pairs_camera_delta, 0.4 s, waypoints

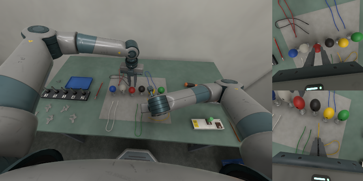R 88 117 652, 0 23 97, 100 -10 2, 3. L -25 -41 698, -1 60 80, 99 12 -8, 24. Base. Camera 647, 0 -60 -80

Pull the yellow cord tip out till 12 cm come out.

R: position x=+1 y=-10 z=+6 rotation rx=+2.3 ry=+5.6 rz=+11.4 grip=-3 | L: position x=+0 y=+0 z=+0 | base forward=+0 left=+0 turn_left=+0.0
